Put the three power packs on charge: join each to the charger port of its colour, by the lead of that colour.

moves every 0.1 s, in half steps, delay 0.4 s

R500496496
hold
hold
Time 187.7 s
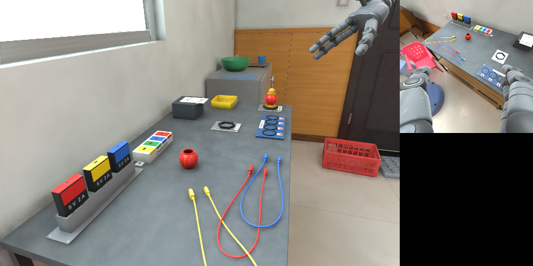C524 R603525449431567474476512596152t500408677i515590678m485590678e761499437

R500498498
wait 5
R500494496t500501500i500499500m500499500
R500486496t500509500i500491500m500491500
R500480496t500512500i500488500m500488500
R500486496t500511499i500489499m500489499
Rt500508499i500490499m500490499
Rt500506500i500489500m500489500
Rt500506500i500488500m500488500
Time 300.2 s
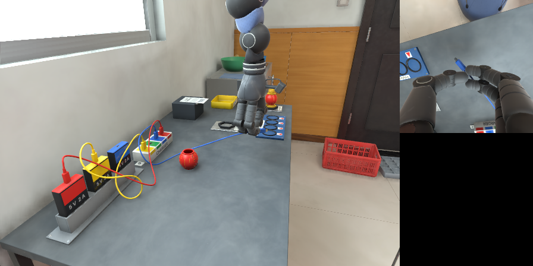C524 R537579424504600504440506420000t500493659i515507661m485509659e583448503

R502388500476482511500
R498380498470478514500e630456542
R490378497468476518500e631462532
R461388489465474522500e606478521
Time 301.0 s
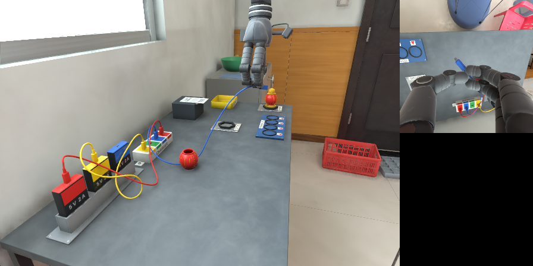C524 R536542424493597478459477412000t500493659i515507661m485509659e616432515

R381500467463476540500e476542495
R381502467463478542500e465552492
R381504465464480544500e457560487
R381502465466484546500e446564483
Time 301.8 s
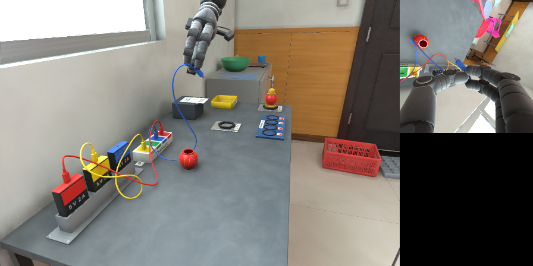C524 R490528411473561426519428434000t500493659i515507661m485509659e612443514

R395538469478498534500e420598444
R424566479482500528500e438600444
R453588486485502522500e458596449
R473584493
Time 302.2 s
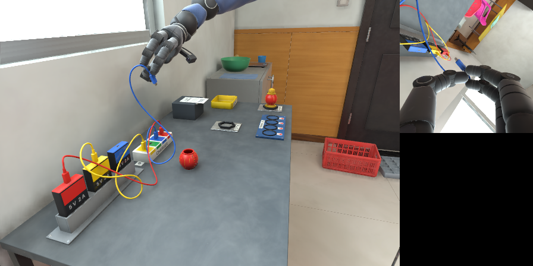C524 R463528403466534412548426453000t500493659i515507661m485509659e596457507

R481568494
R487548494
R491532493
R497516496
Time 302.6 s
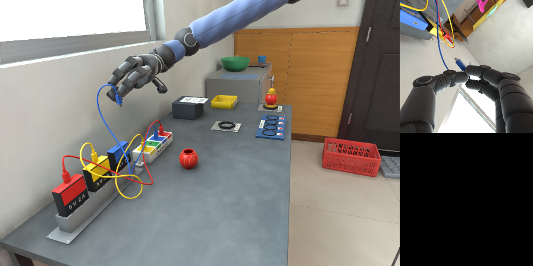C524 R445540399464514408564432464000t500493659i515507661m485509659e582476496

hold
hold
hold
hold
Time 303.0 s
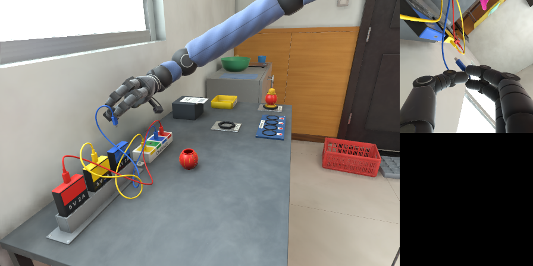C524 R442552398463512408564432465000t500493659i515507661m485509659e577483491

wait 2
R500510502502500502500
R501524508
R503532508502502502500
R503534504
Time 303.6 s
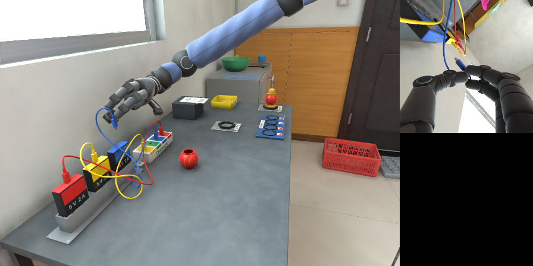C524 R442553398462513408564432464000t500493659i515507661m485509659e577484491

R502528502
R500518500
R500508496
hold
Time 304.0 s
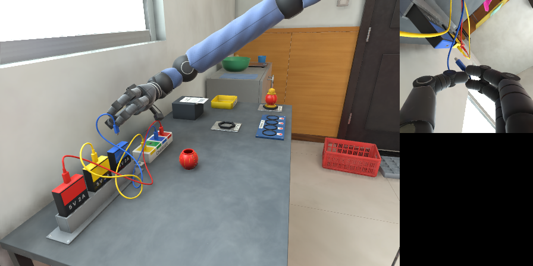C524 R442559400462513409565433463000t500493659i515507661m485509659e577486490

hold
hold
hold
R499498492
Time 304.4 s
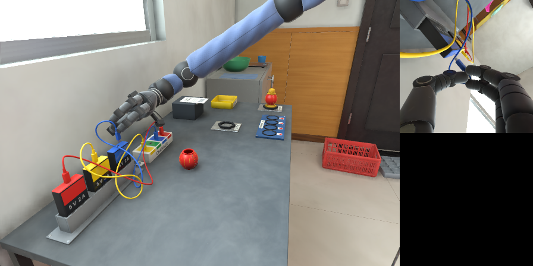C524 R442563400462513409565433463000t500493659i515507661m485509659e577489488

R498500486
R498500484
R497500488
R499502492
R502504496
R502506498
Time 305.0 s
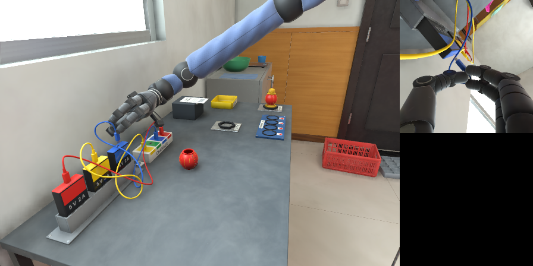C524 R441563399461513409565433463000t500493659i515507661m485509659e576489487

R502504498502500498500
R502504498504500498500
R502504500504500498500
R502504500504500498500
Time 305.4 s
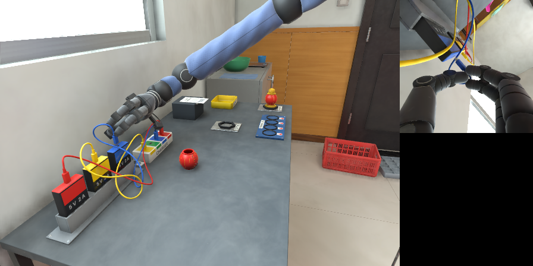C524 R441564398461513409565433463000t500493659i515507661m485509659e575490486

R502506502504500498500
R502508500504500498500
R502510498504500498500
R502512498
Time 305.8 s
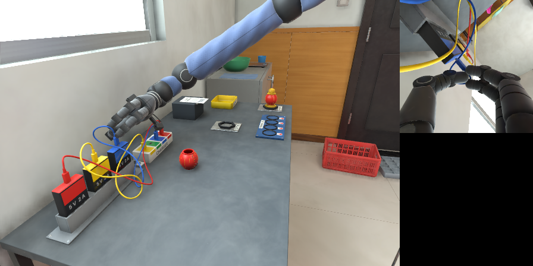C524 R441565398462515409564434462000t500493659i515508661m485509659e575489486

R502510498
R502510498
R504514498
hold
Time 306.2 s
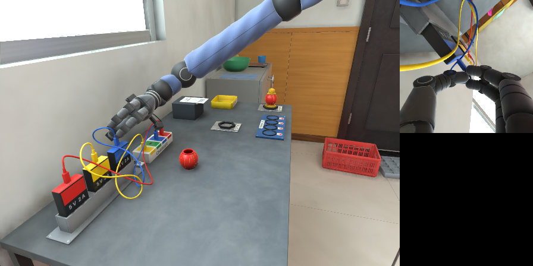C524 R441566398462518409564434460000t500493659i515508661m485509659e574488487

hold
R502510496
hold
hold
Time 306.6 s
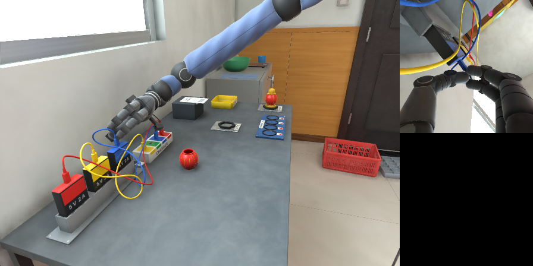C524 R441567398462518409564434460000t500494659i515510661m485510659e574488486

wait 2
R504506497
R504500497
R504496497
R504492498
R504490498
R502488496
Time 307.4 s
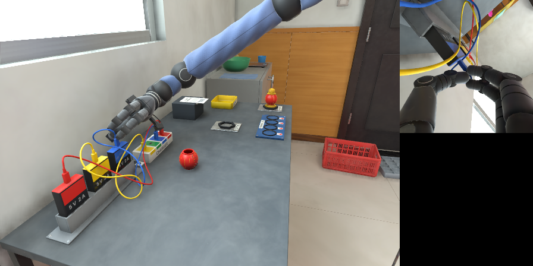C524 R441567398462518409563434460000t500494659i515510661m485510659e574488486

hold
hold
R502500498
R500504498
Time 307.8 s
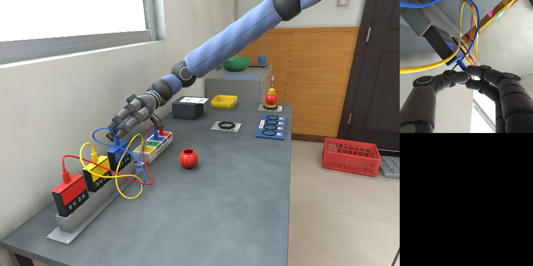C524 R441567399462519409563434460000t500493659i515508661m485509659e575487487

hold
hold
hold
hold
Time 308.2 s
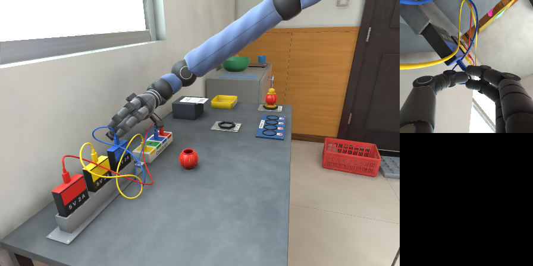C524 R441566398462518409564434460000t500493659i515508661m485509659e575487487

Rt500499498i500499498m500502500
Rt500492500i500506499m500507501
Rt500487501i500511499m500510501
Rt500488500i500512500m500509501
Rt500494499i500507500m500507501
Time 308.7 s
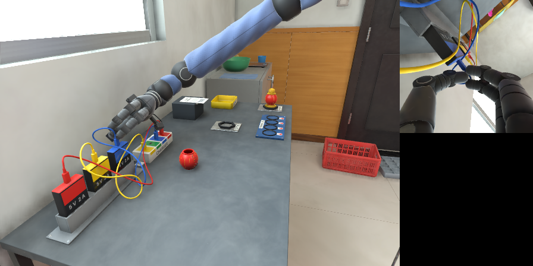C524 R441567398462518409564434460000t500492659i515508661m485509659e574488487

R502498496t500498499m500505501
Rm500504501
hold
hold
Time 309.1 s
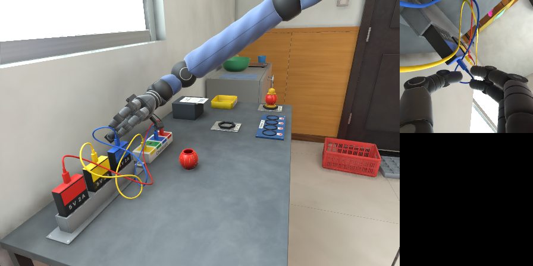C524 R441567398462518409564434460016t500480659i515518660m485518659e574487487

Rm500501501
Rm500500501
hold
R502496500t500502500i500499500m500497500
R507488509t500503499i500497499m500497499
R512480520t500501500i500499500
R520468531t500504498i500496498m500496498
R534458534500502500500t500499500i500500501m500500501e534470532
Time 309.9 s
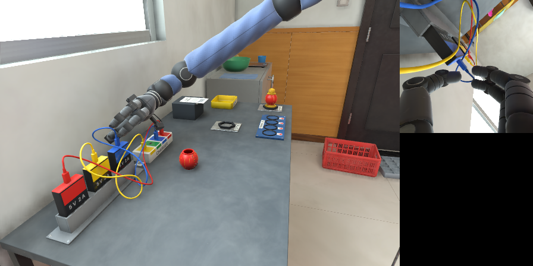C524 R441567398462518409563434460019t500479658i515519660m485521660e574488487

R558450523502512498500t500499501m500500501
R575448499502522496500
R574460475503534494500i500501500
R560474457505544495500
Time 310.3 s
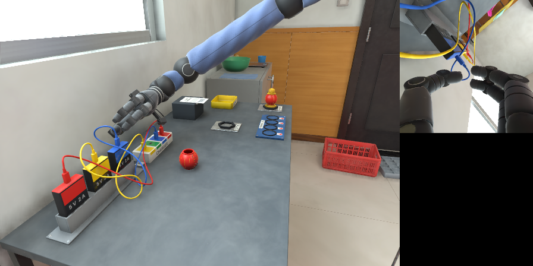C524 R444563403462518410563434460014t500481658i515517659m485518659e578485491

R545488447504552497500e572522517
R533496444502554496500e550536502
R523502442500556496500e528554487
R515504441500558498500e506572470
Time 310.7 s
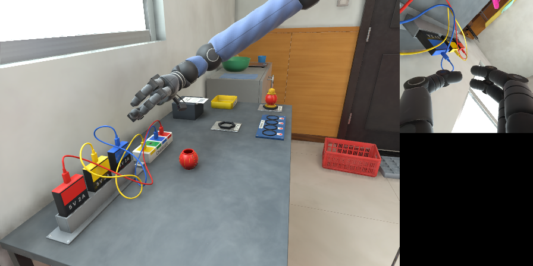C524 R457554404448522418554434448015t500481658i515518660m485518660e598479502

R509508439500558500500e486594452
R501512440500556502500e470614432
R493516445500552504500e458626412
R486516450502548504500e454626398
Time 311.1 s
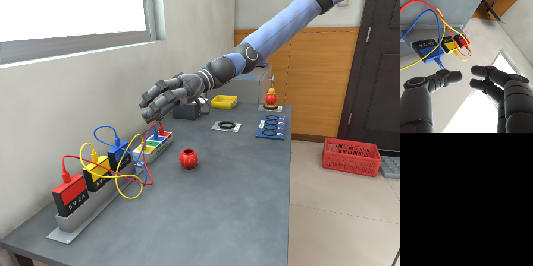C524 R464553393421527445526434430015t500480658i515518660m485518660e609485504

R483516456502542504500e453618390
R479516459500540504500e450614377
R465518470499540506500e445604368
R448520482501542506500e439590360
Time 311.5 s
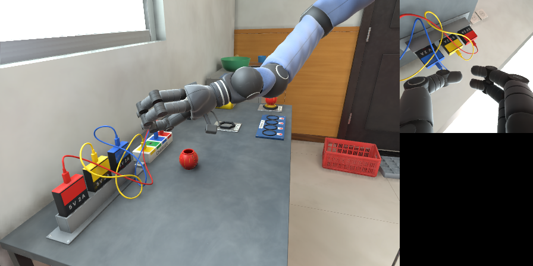C524 R464555382405527481497434425015t500480658i515518660m485518660e603507490

R441520491503536504500e443566376
R440516499502520504500e456530428
R445514505e471504472
R459506509e481494492
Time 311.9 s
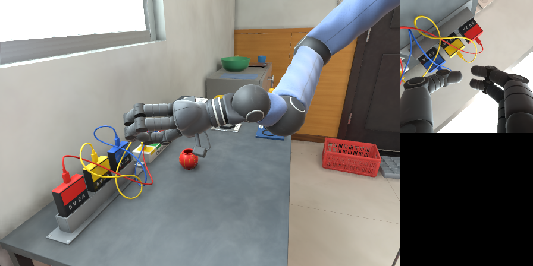C524 R459559376404525509477433429015t500480658i515518660m485518660e593530466

R475502505e488494497
R490500499
R498498496
hold
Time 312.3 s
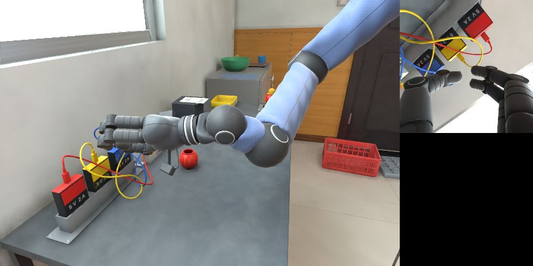C524 R447563376406523524467433434015t500480658i515518660m485518660e584538450

hold
hold
hold
hold
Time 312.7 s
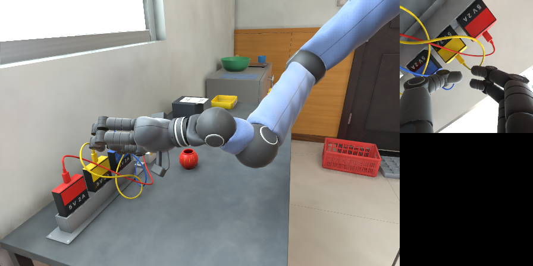C524 R443564377406522524467433434015t500480658i515518660m485518660e582537450

R490502501
R477508505
R473512507
R473510505
R475504505
R484500502e490492503
